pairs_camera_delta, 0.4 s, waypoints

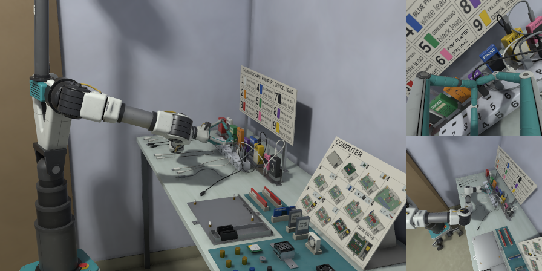R 158 11 2239, 95 11 29, -10 99 -7, 1, tips 0 0 167, 10 6 168, -8 5 167. Base. Camera 796, 1 -95 -31

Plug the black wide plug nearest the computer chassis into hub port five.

position x=+5 y=+7 z=+8 rotation rx=+0.0 ry=-0.1 rz=+0.0 grip=-1 thumb thumb_x=+0 thumb_y=+3 thumb_z=-2 index index_x=-4 index_y=-3 index_z=-2 middle middle_x=+2 middle_y=-1 middle_z=-1 | base forward=+0 left=+0 turn_left=+0.0
